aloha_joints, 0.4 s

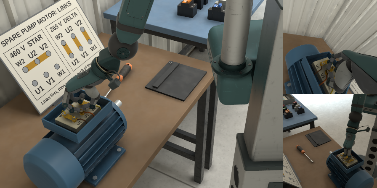R joints -93 44 115 -22 9, 12 559 206, -10 11 -99, 8 99 10, 0, tips 10 37 106, 25 54 108, 6 43 72. Torso joints 774. Base. Camera -720 336 868, 77 5 -64, 1 -100 -6
[-1.620, 0.765, 2.011, -0.386, 0.164, 0.00, 0.010, 0.037, 0.106, 0.025, 0.054, 0.108, 0.006, 0.043, 0.072, 0.774, 0.000, 0.000, 0.000]

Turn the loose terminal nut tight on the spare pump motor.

[-1.620, 0.767, 2.010, -0.386, 0.164, 0.00, 0.018, 0.040, 0.104, 0.021, 0.051, 0.106, 0.006, 0.043, 0.071, 0.774, 0.000, 0.000, 0.000]
